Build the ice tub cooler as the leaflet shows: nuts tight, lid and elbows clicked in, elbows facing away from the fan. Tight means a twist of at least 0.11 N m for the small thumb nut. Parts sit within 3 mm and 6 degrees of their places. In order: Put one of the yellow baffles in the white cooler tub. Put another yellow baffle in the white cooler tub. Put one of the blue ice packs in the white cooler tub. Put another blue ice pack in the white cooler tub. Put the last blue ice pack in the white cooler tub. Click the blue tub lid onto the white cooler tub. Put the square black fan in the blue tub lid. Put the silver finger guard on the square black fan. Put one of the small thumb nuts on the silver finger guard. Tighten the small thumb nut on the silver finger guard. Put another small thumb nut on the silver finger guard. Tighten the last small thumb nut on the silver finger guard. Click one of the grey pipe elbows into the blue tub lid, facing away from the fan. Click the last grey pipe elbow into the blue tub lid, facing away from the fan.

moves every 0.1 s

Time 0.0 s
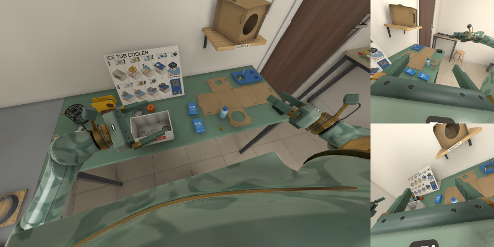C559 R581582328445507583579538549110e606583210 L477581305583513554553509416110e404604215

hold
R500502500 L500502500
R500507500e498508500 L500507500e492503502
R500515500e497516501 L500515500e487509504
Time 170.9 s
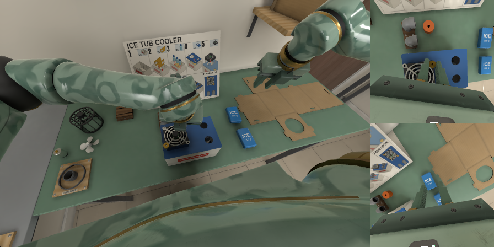C559 R569580337503595531599500490030e629533283 L499594308503593536600500492016e425536289

hold
hold
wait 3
L499500500
hold
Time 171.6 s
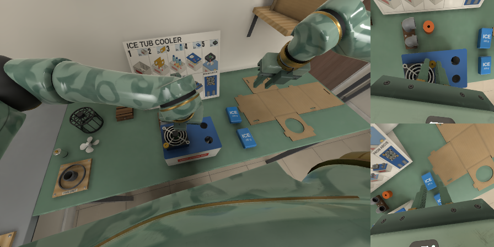C559 R569580337503595531599500490030e629533283 L499593308503593536600500492016e424536289

L499501500
L499501499
hold
L500500498
hold
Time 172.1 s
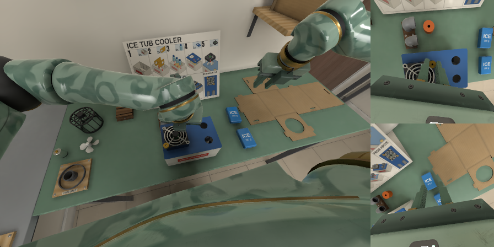C559 R569580337503595531599500490030e629533283 L499594308503593536600500492016e424536289

L502499499
L502500501
hold
L500500501
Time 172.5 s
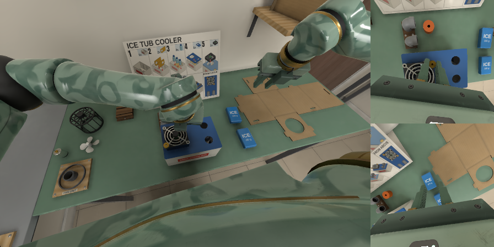C559 R569580337503595531599500490030e629533283 L499594308503593536600500492016e425536289

hold
L499499501
L498499500
L499500500
L500500499
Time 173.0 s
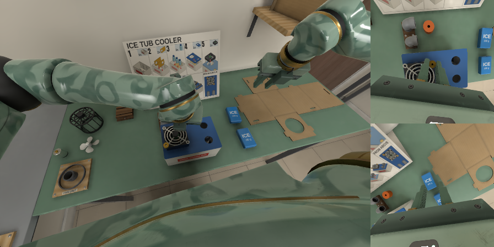C559 R569580337503595531599500490030e629533283 L499594308503593536600500492016e424536289

hold
hold
L500501499
L500503499
L500504500
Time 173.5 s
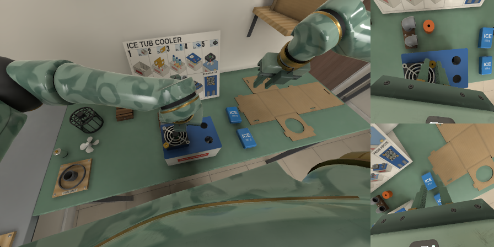C559 R569580337503595531599500490030e629533283 L499595308503593536600500492016e425537289

L500505500
L500504499
L500500500
hold
